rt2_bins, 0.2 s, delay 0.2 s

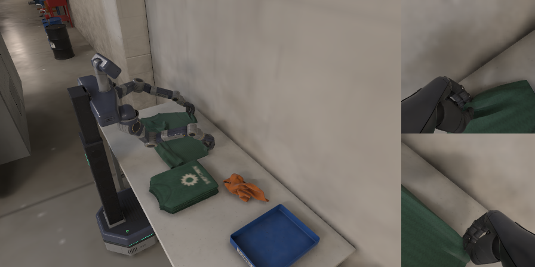R 577 -266 48, 7 0 -100, 100 0 7, 0, tips 16 50 120, 19 61 126, 4 55 124, -12 52 121, -27 54 109. L 705 215 15, 2 0 -100, -100 -5 -2, 0, tips 16 -46 120, 21 -61 124, 4 -60 123, -12 -60 121, -27 -62 110. Base. Camera -219 -1504 1231, 41 69 -59, 86 -52 -1

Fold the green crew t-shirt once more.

0 128 128 128 128 128 128 255 128 128 128 128 128 128 128 128 128 128 128 128 128 128 128 127 128 128 129 127 128 254 128 127 128 128 128 128 128 129 128 128 129 128 128 128 128 128 128 128
